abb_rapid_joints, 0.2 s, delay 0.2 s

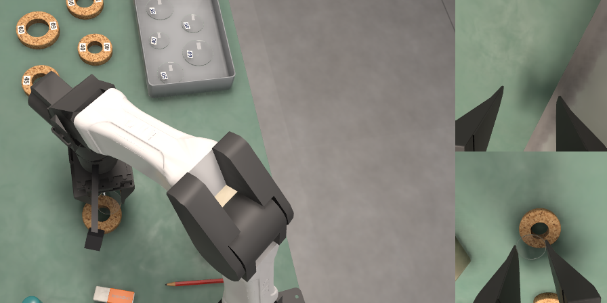R joints 32 15 104 61 93 37, 302 -128 849, 2 -4 -100, 9 100 -4, 39. L joints 0 26 77 79 88 3, 397 292 904, -3 -4 -100, -5 100 -4, 75. Camera 15 -126 1705, 35 -23 -91, -28 -95 13
T_ROB_R: MoveAbsJ [31.9,14.9,104.0,61.2,92.6,36.9], vmax, fine, tool0;
T_ROB_R: g_MoveTo 39.4;
T_ROB_L: MoveAbsJ [-0.1,25.8,77.0,78.7,87.7,2.6], vmax, fine, tool0;
T_ROB_L: g_MoveTo 75.0;

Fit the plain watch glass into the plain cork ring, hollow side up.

T_ROB_R: MoveAbsJ [32.0,15.3,104.0,61.1,92.7,37.5], vmax, fine, tool0;
T_ROB_R: g_MoveTo 38.7;
